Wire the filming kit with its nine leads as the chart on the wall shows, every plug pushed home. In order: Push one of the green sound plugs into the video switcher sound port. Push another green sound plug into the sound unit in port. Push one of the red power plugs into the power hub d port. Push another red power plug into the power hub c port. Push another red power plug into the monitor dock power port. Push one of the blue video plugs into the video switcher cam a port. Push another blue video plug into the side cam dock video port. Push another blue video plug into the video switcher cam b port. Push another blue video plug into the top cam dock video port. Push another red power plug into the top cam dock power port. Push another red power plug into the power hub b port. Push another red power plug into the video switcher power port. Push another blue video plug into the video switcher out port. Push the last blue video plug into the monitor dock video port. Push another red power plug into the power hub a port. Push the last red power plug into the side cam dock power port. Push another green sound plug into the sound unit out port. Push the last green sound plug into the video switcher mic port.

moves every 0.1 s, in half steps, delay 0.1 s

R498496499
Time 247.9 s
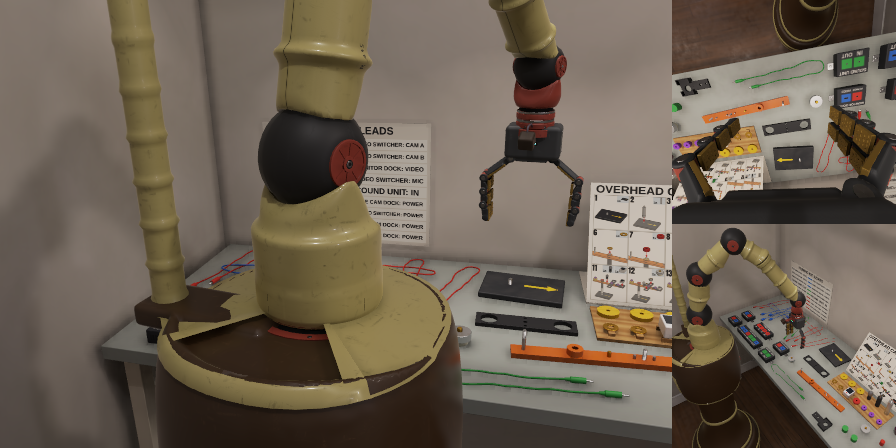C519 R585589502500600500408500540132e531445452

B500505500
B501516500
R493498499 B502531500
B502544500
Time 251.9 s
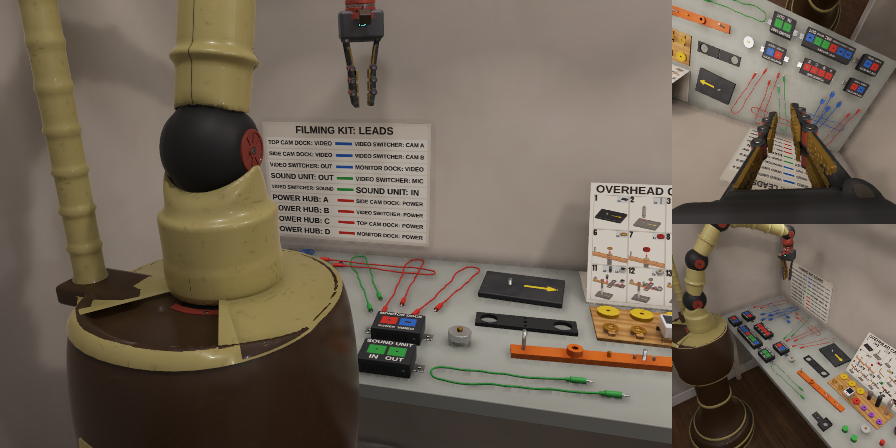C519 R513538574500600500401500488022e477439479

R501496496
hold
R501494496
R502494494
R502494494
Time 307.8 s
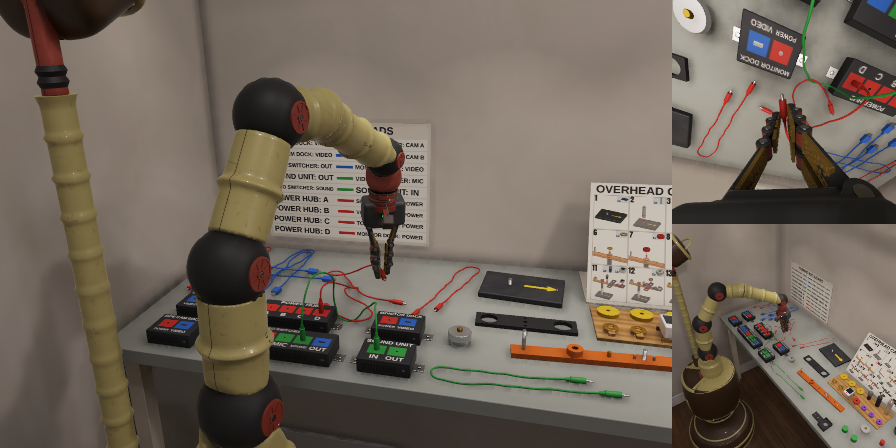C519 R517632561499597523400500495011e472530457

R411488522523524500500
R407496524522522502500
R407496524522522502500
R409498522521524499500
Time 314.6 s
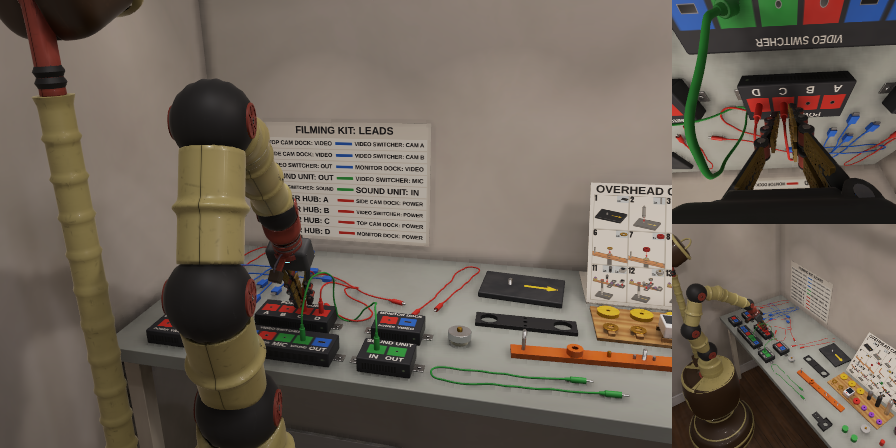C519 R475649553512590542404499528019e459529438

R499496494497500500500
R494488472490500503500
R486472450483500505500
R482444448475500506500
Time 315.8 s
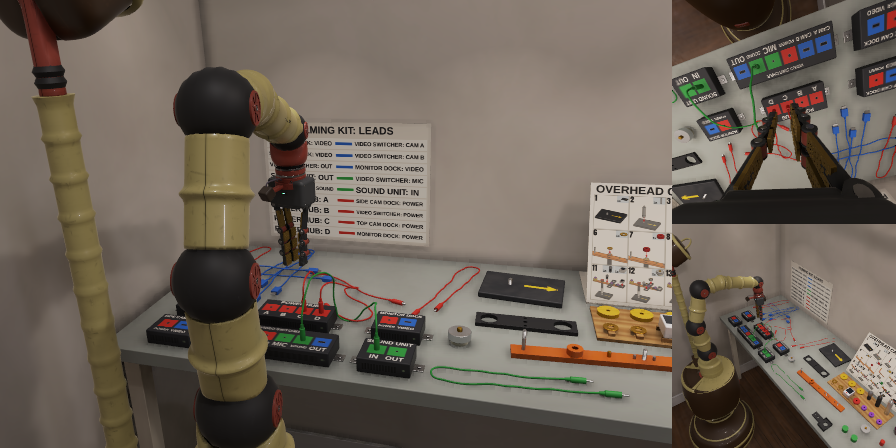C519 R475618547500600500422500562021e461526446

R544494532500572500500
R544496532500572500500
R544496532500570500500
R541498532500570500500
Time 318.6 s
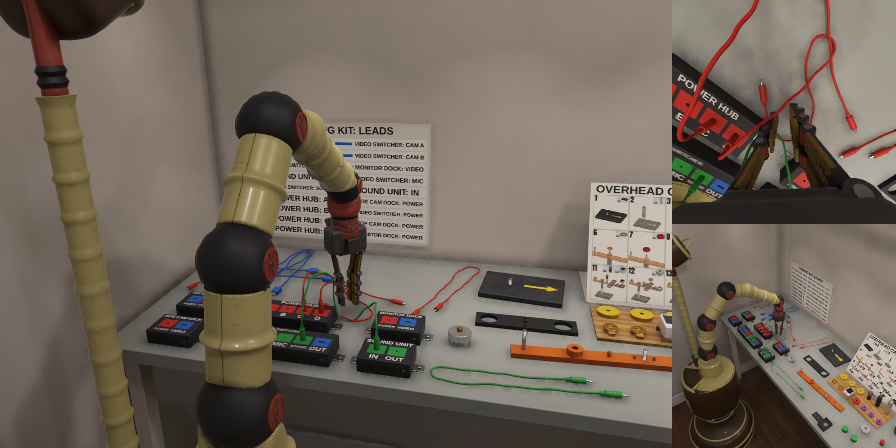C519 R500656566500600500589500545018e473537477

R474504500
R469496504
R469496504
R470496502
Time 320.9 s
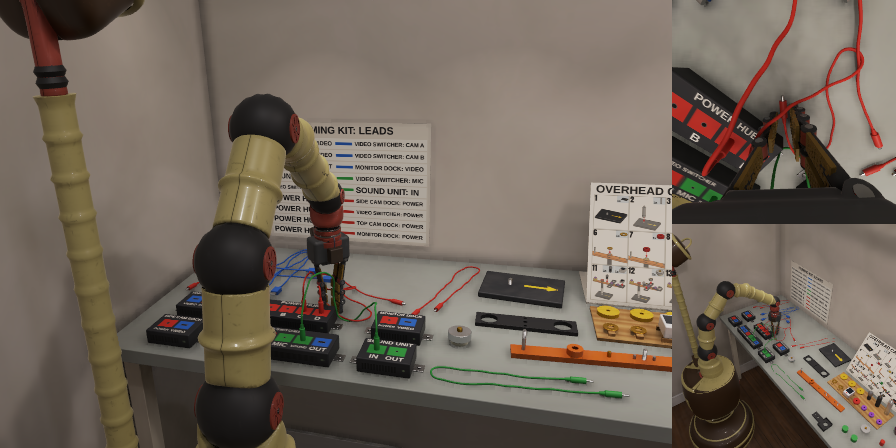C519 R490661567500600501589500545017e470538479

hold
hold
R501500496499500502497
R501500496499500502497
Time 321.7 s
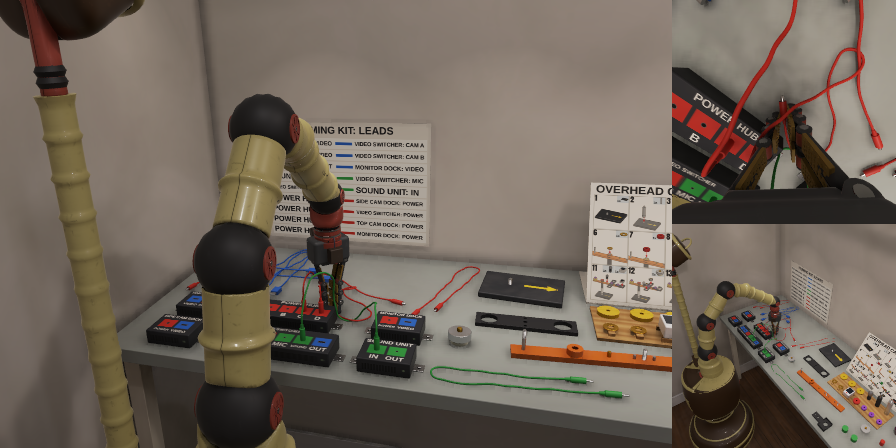C519 R490661567500600500589500545011e470538479

hold
hold
R529494489500502500497
R559488483500500500500
R577472479500498500497
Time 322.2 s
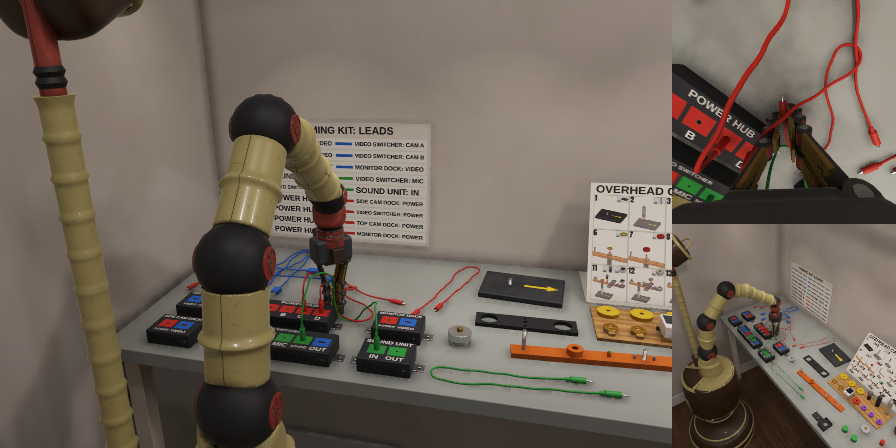C519 R495661566500600500589500545011e472538478

R573458481500492500500
R550450488498476499500
R524448496498458496500
R506448499498444496500
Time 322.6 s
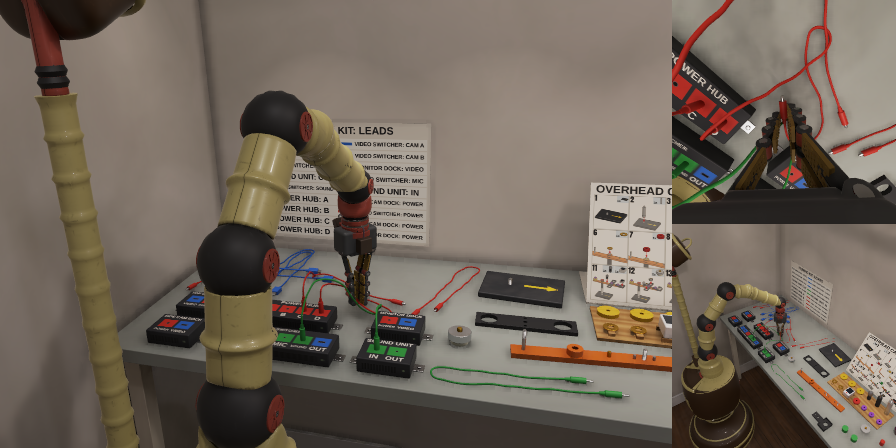C519 R506653563499600500583501555011e475537476

R502446501498434496500
R504446501498428499500
R506446502497426498500
R508452499498426496497
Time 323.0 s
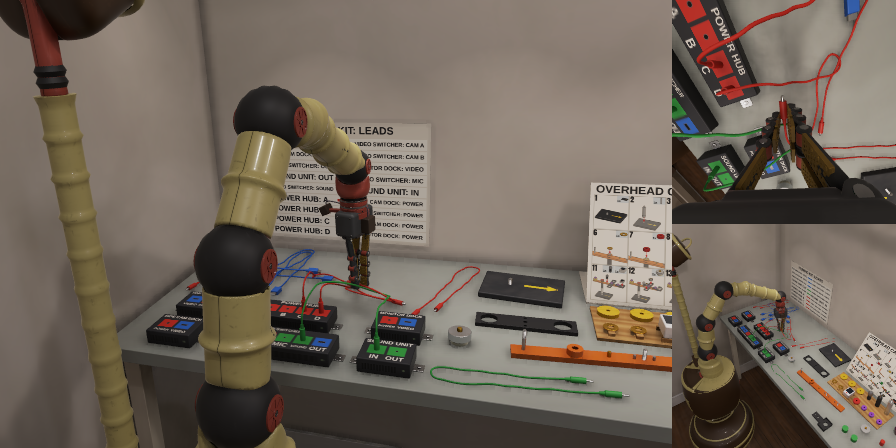C519 R507641564502600499542500591011e473534472

R508454499499426492497
R514460496499426489497
R521466493500426484497
R526474490504428482500
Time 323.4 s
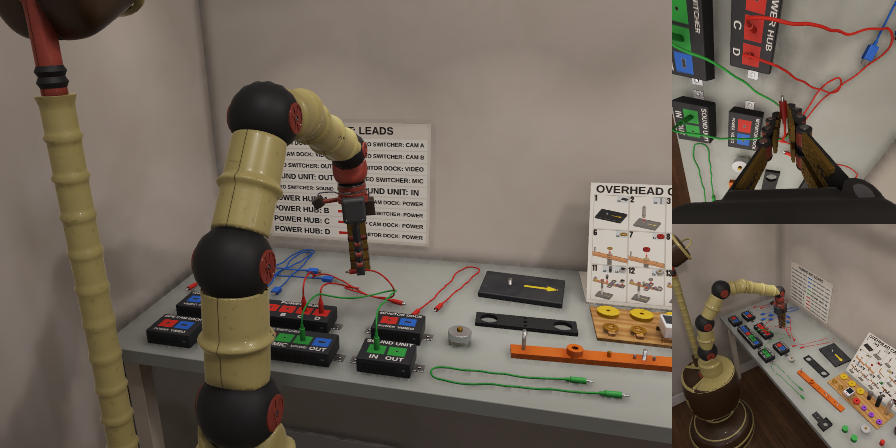C519 R509634564509600501495500600011e471533469

R528478487505428481500
R532484485509428479500
R538490484513430477500
R542494479517432478500
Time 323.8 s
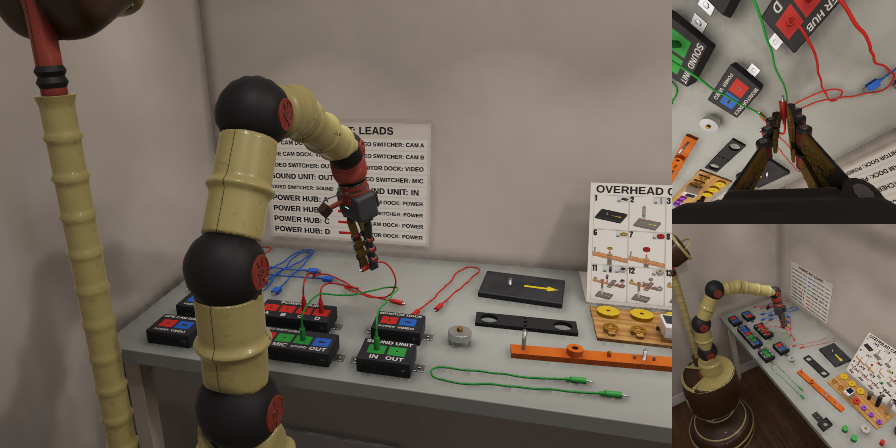C519 R516631561520597516440499580011e468529457

R543498478519432479500
R542502479521438483500
R538508481520444488500
R531522484517454491500
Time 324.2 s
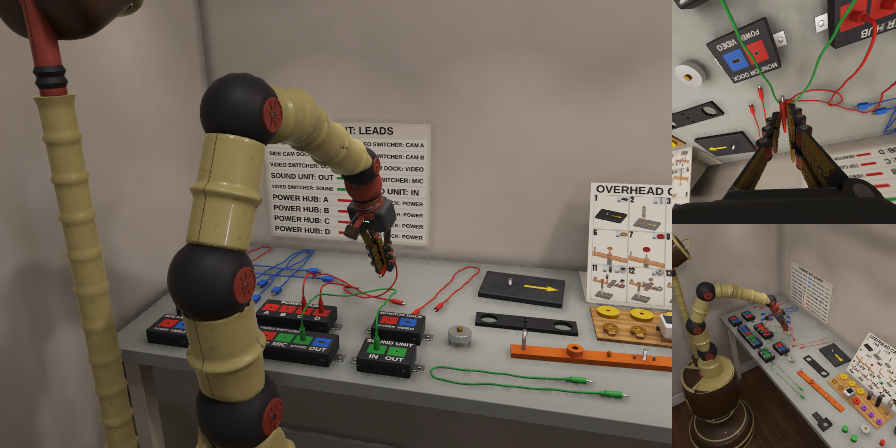C519 R524631558520591537413499549011e466528448

R527536485513464493500
R519544489509478495500e517504514
R508542493
R501528496501498498500
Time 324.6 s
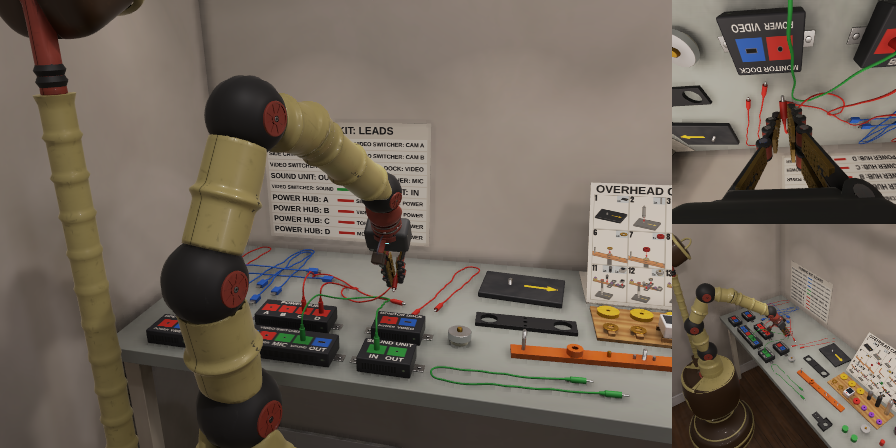C519 R528640556514586549404499528011e469529447

hold
hold
hold
hold
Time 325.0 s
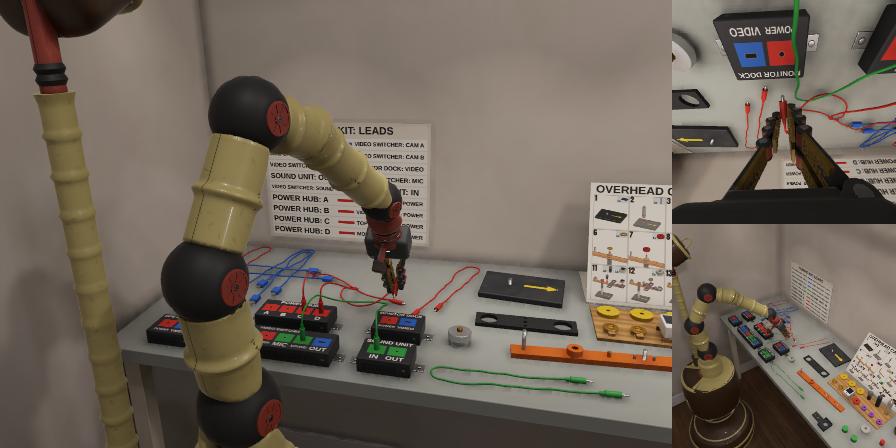C519 R528642556514586549404500528011e469529448

hold
R500498500
hold
R498498499
hold
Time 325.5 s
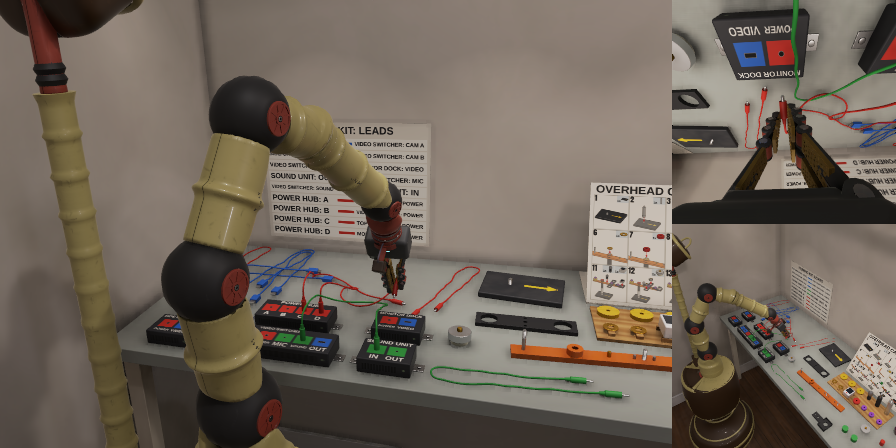C519 R528642556514586548404500528011e469529448

hold
hold
R501522498
R500546497
R500552497
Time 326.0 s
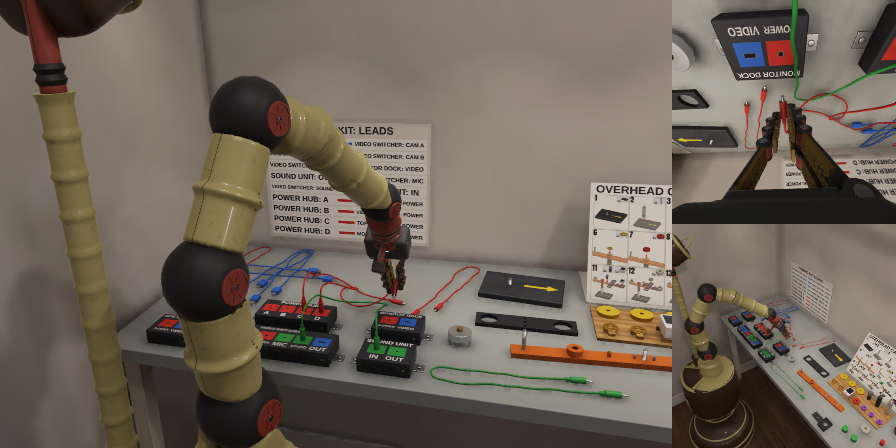C519 R528646556514586548404500528011e471530450

R498538496
R496518492500500500500
R496504486
R497490485
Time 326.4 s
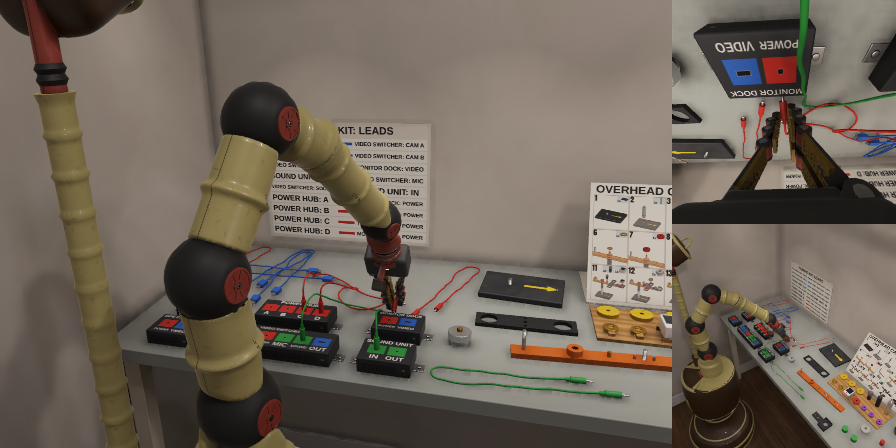C519 R528653556514587548404499528011e472531452

R497484485
R496482482
R496482482
R495484481
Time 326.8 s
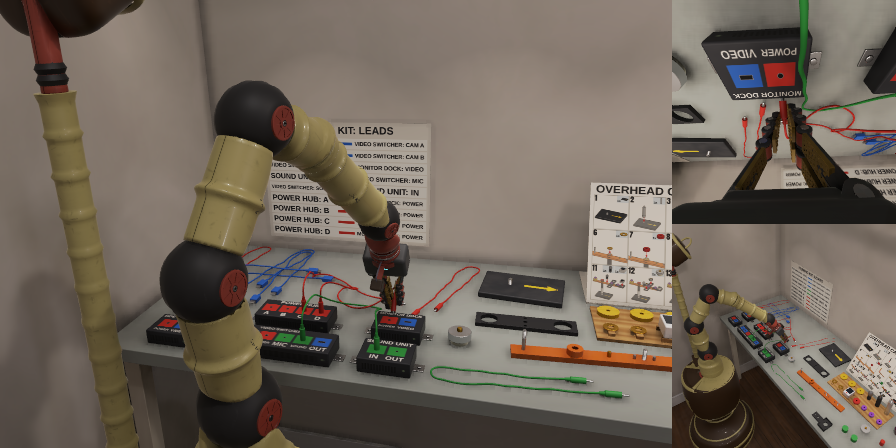C519 R527651554514586549404500528011e470531449

R495486481
R496488479
R496488482
R497484488
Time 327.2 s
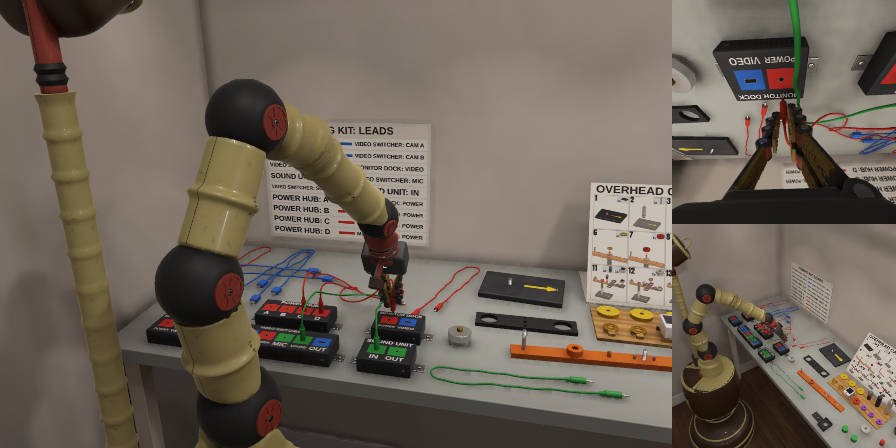C519 R526649551514586549404500528012e468530445

R499480492
R497476488497500500490
R495478483
R493484479
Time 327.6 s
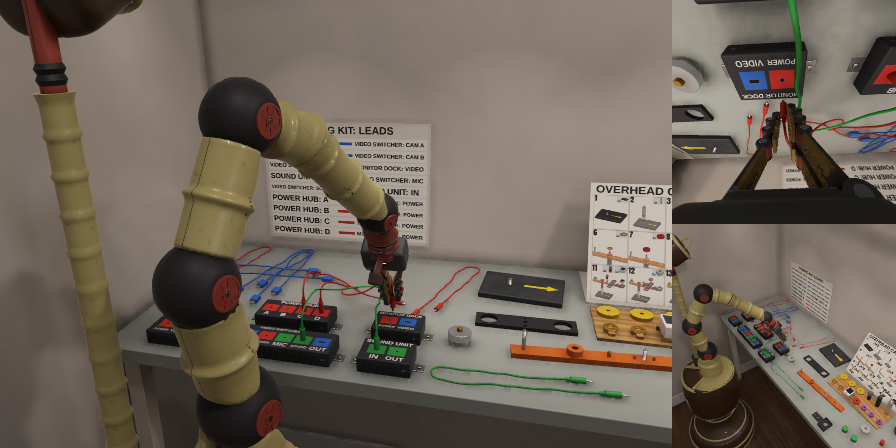C519 R525645548514587548404500528011e465528442

R494490475
R496494482
hold
hold
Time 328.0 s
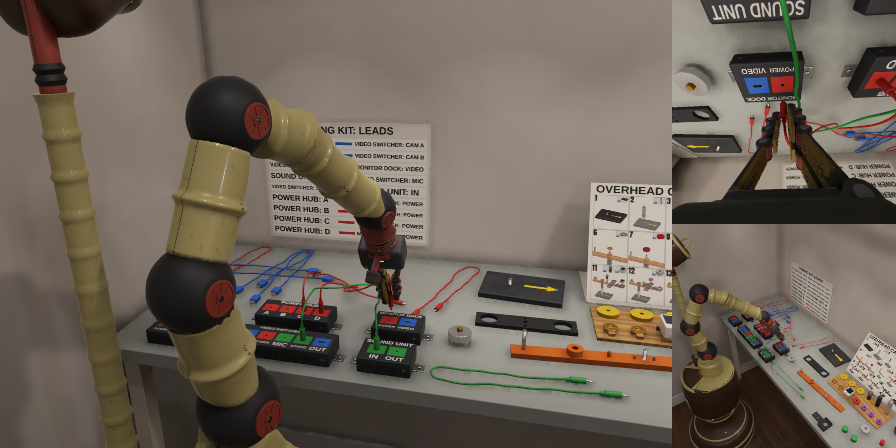C519 R524643544514587548404500528011e464528439

hold
hold
hold
hold
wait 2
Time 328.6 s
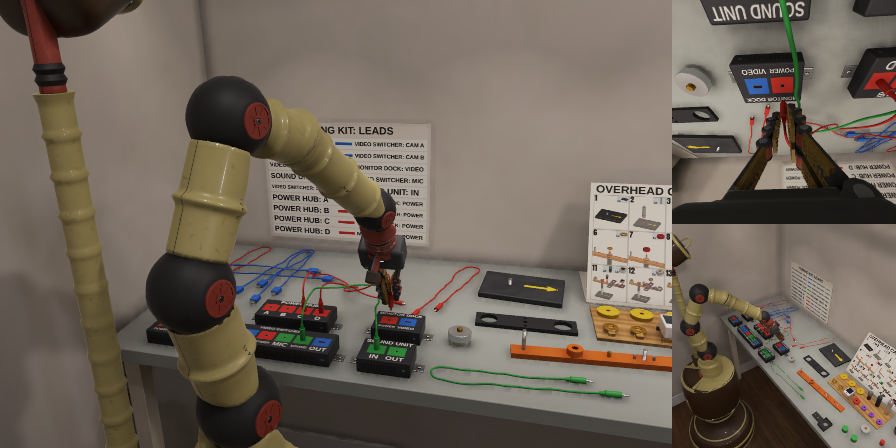C519 R524643544514587548404500528011e464528439

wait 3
R495502478
R490506461499498502500
R492506468
R497506488
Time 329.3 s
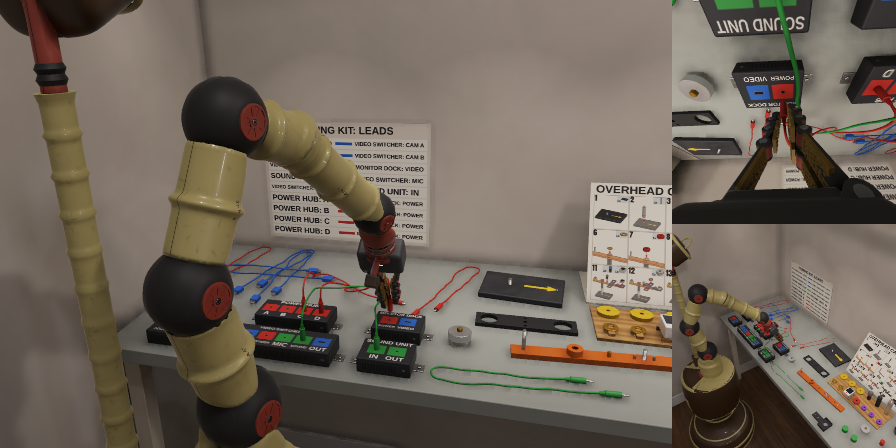C519 R523645540513587548404499527011e462528436

R500506500
R500506500
R500508497
R500512497
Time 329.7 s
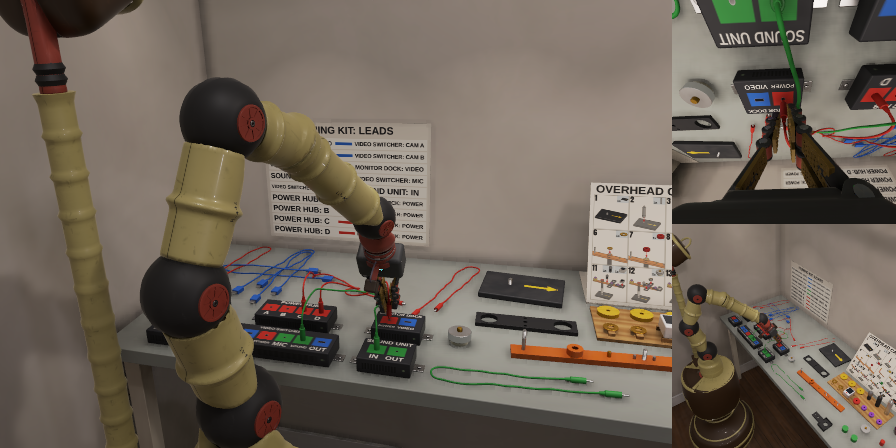C519 R523647539513587547404499527011e462528437

R500516497
R500520497
R499522494
R499524494
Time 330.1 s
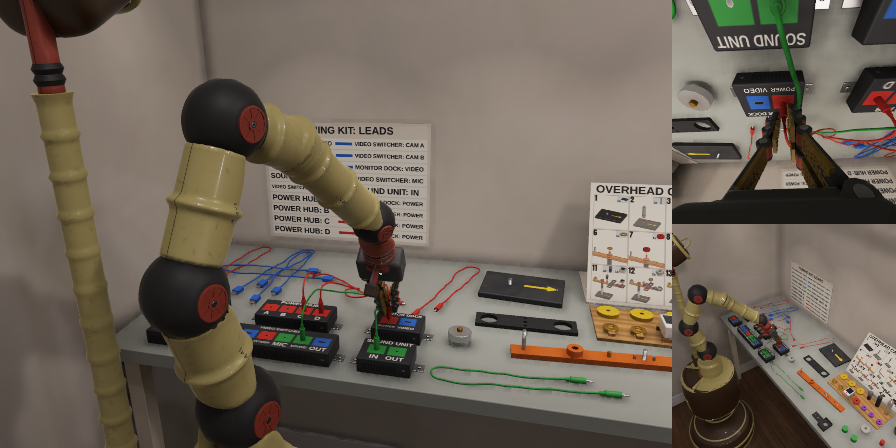C519 R523648539513587548404500527011e463529438

R498522493
R497518490497500500500
hold
hold
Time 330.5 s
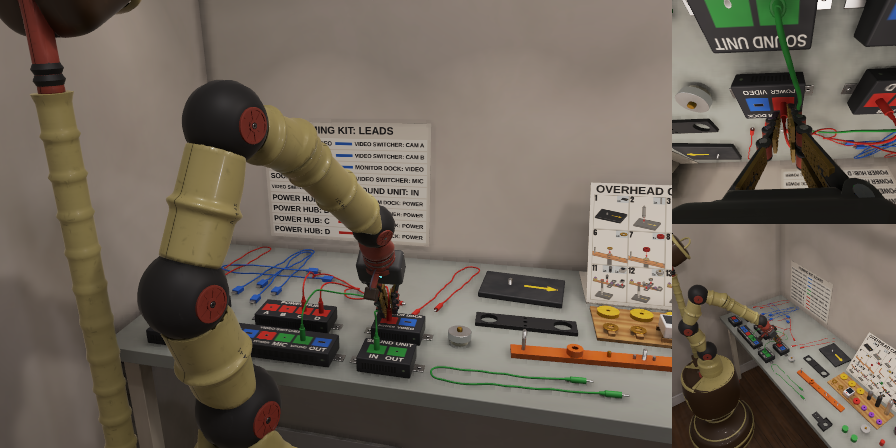C519 R523649539514586549404500527011e463529438

R499508494
R500498497496500502511
R500496497
hold
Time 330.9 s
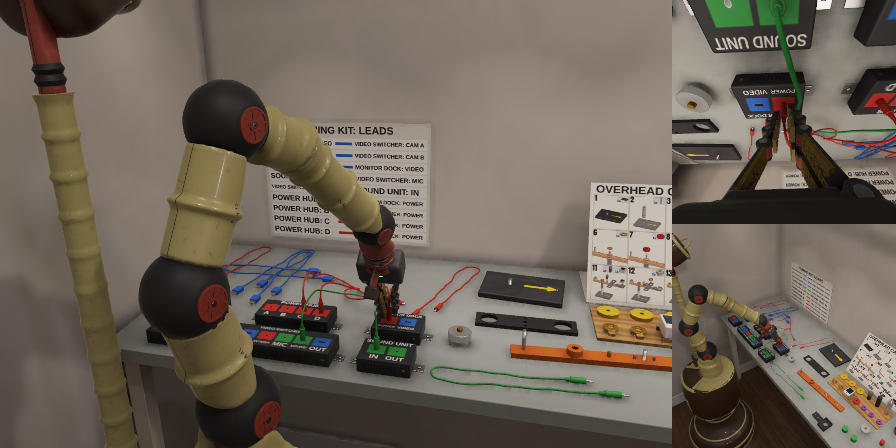C519 R523649540513587547404500527011e463529438

hold
hold
hold
R499494494497500500507
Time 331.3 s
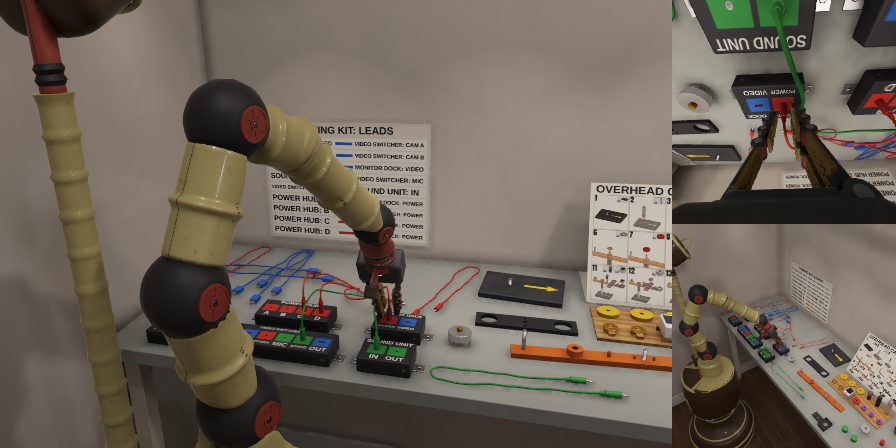C519 R523649539513587547404500527022e463529438

R492484471490500503500
R484470449482500506500
R488446447473500509500
R497424462464500510500
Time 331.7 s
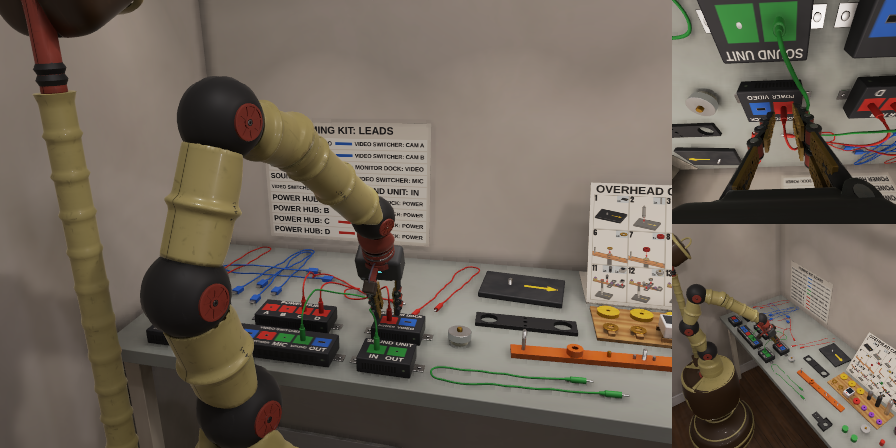C519 R521645532510591539404499527029e460527434

R504412475461500510500
R504410485460500512500
R490414497463500512500
R469424514467500510500
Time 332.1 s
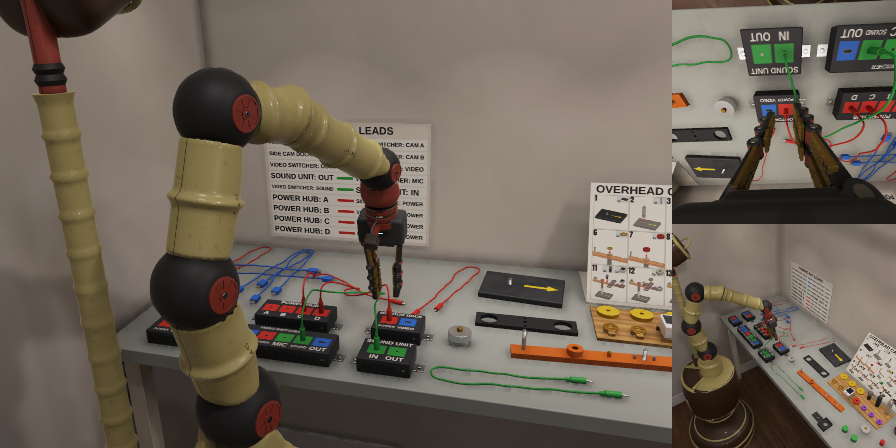C519 R521627528504599513404500527029e463525438

R443452537479500507500
R427480554489500504500
R418496562
R416500564
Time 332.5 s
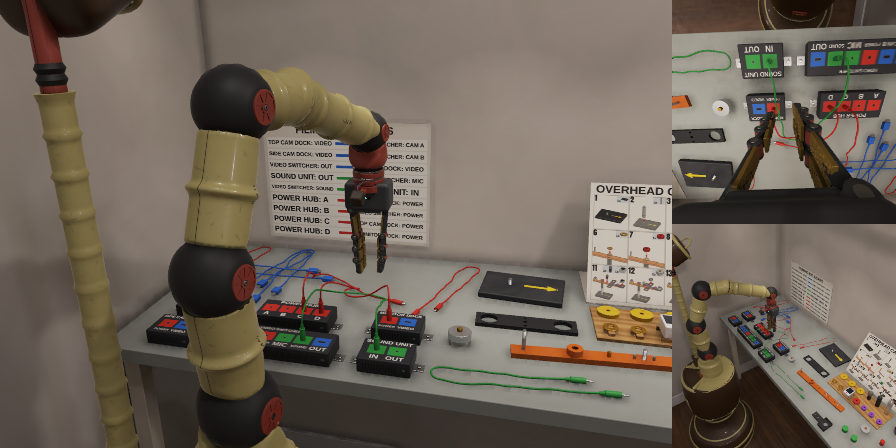C519 R511619534500600500404500527029e465525444

R416502564
R416502564
R416502564
R418502562
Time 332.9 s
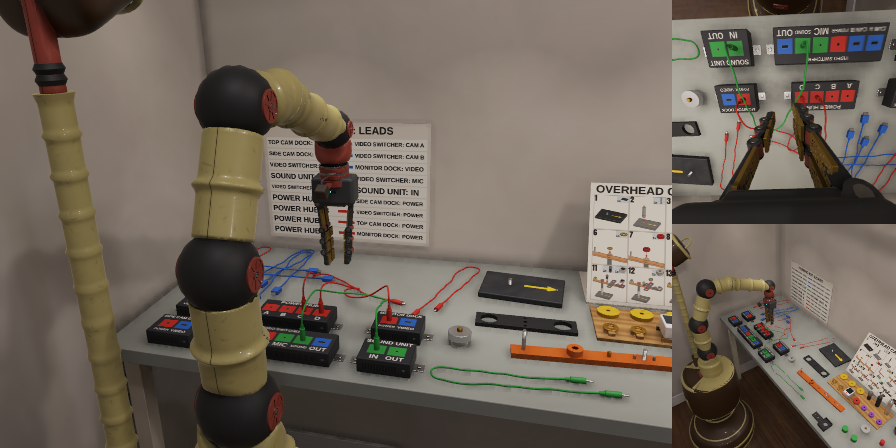C519 R492620550501600499404501528029e464526454

R418502562
R419502564
R419502564
R416502564503502502500
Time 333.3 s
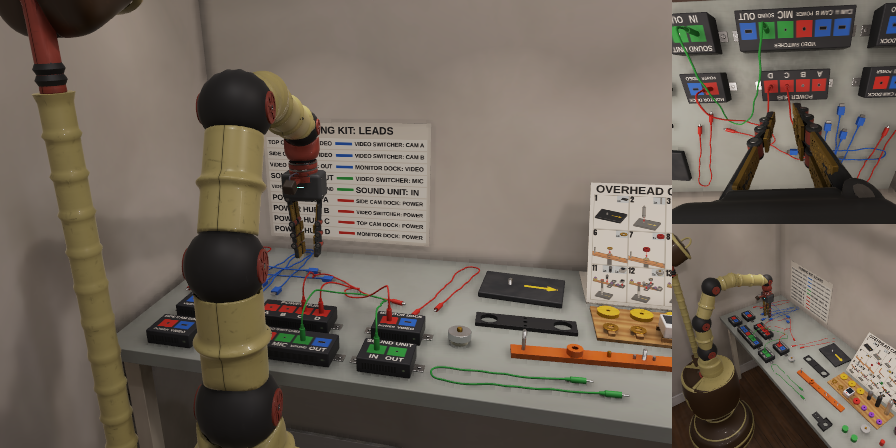C519 R475621564501600499404501528029e462528464

R416502564
R418502562
R421506562
R422516561
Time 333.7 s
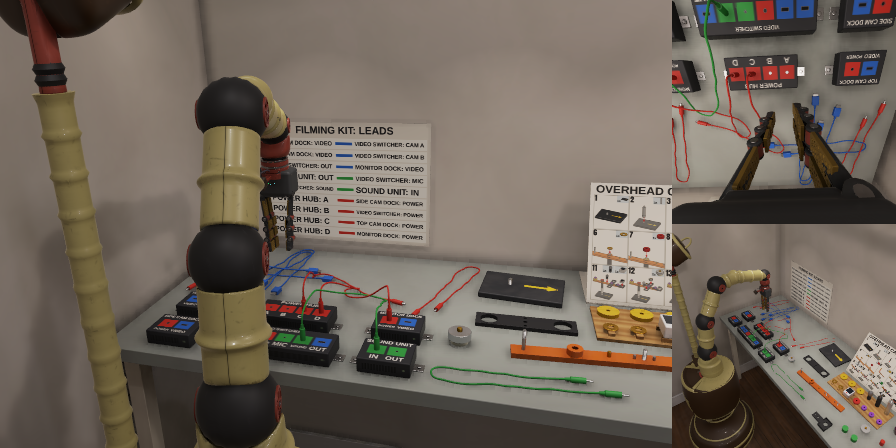C519 R457622577501600500404501528029e458533476

R432536551
R446554539
R465554526
R478540515
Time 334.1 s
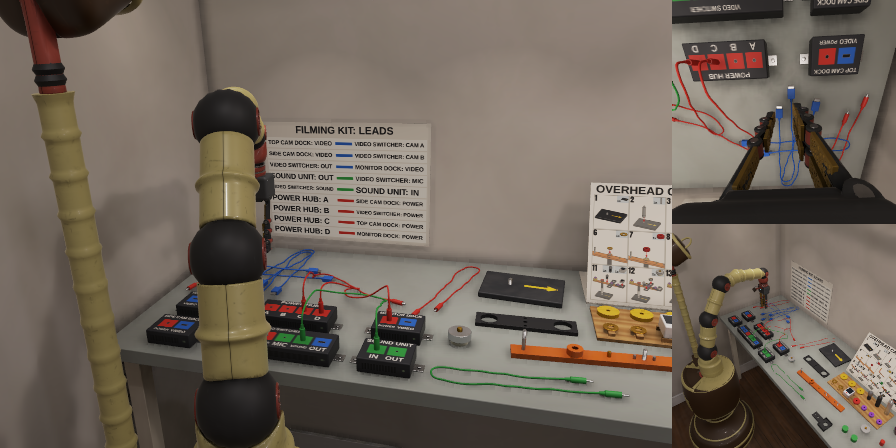C519 R445629587501600500404501528029e454537485

R491518505
R498504499
hold
hold
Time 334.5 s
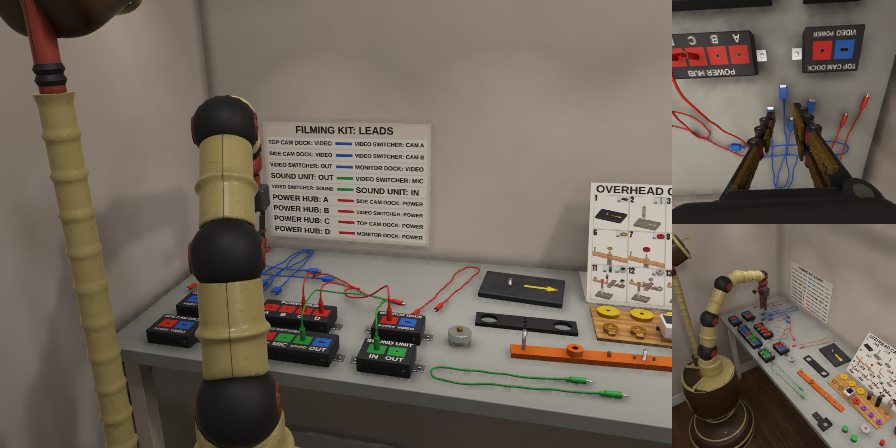C519 R442635589500600500404500528029e453539488

R499522494
R499548492
R500568490
R501570493
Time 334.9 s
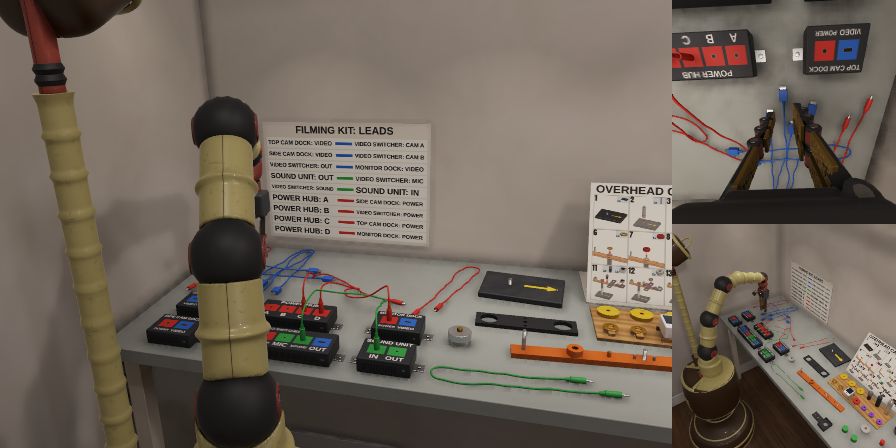C519 R442642589500600500404500528029e453541490

R501568493
R501560496
R500546497
R500536497
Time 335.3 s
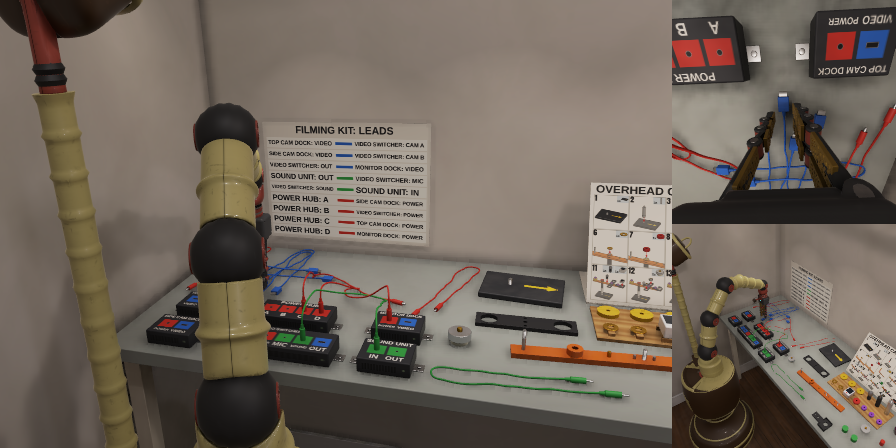C519 R442656588500600500404500528029e452544493

R501522498
R502514497
hold
R501502496500500500490
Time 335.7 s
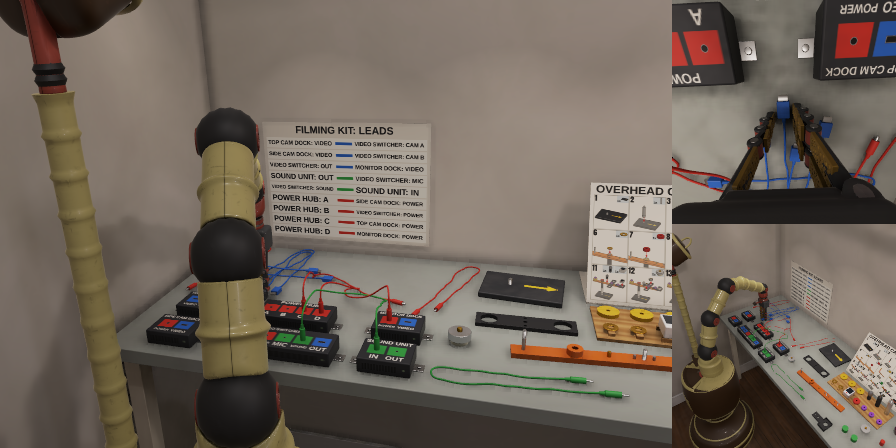C519 R442661588500600500404500528029e452545495

R500502497500500500490
R501502496500500500490
hold
R500502497500500500488
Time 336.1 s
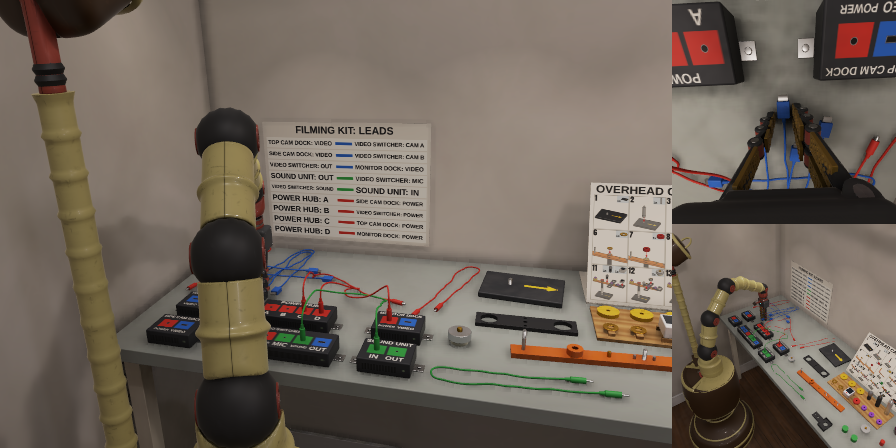C519 R442661588500600500404500528021e452545495

hold
hold
hold
hold
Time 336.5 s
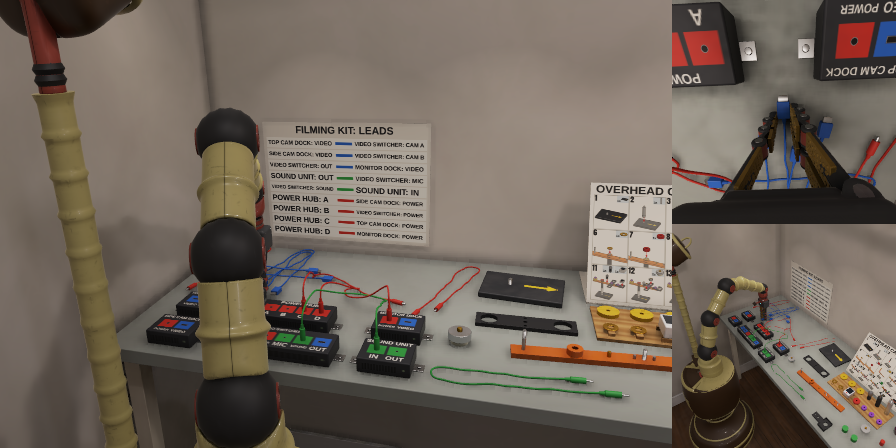C519 R442661588500600500404500528019e452545495

hold
R501474498
R500444497503500500500
R501414496510500497500
R501402493517500495500
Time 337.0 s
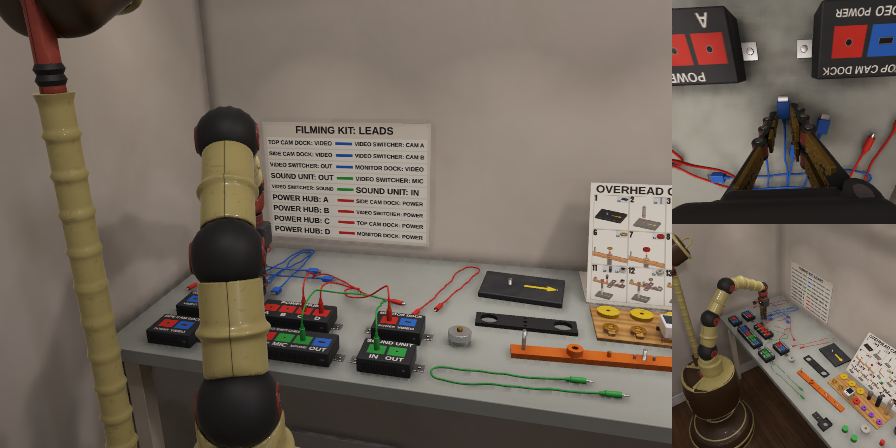C519 R442654589500600502404500528019e452541490

R501398493519500495500
R499400492521500493500
R498410473523500493500
R498422448526500493500
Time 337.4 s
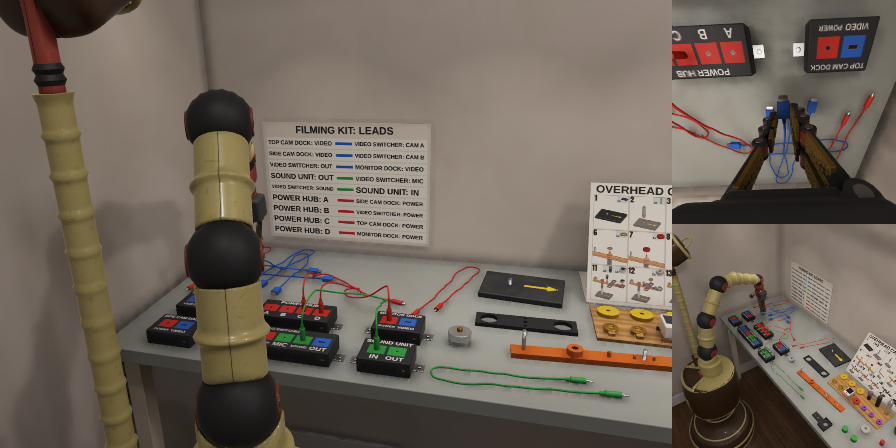C519 R441634587505599517404500528019e453533473

R499448420526500493500
R497472404523500493500
R498492399521498493500
R498498399518498494500
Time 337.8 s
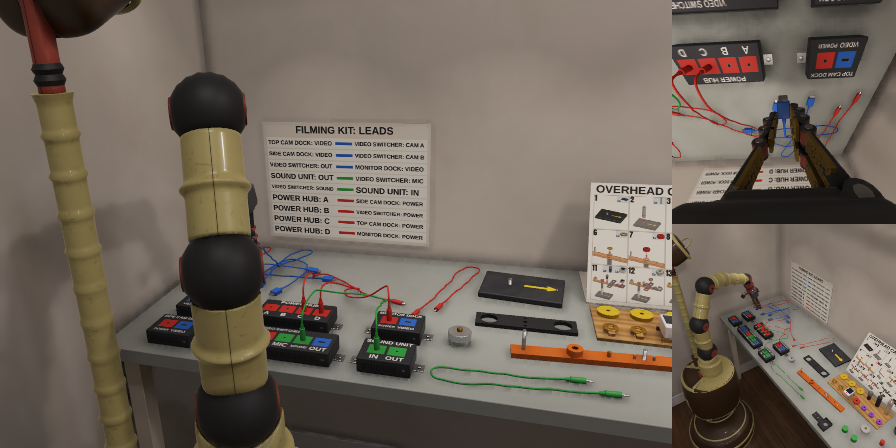C519 R441625570510593535404500528019e455526446

R497512404517500495500
R497528411517500495500
R498550438510500497500
R500566467503500500500
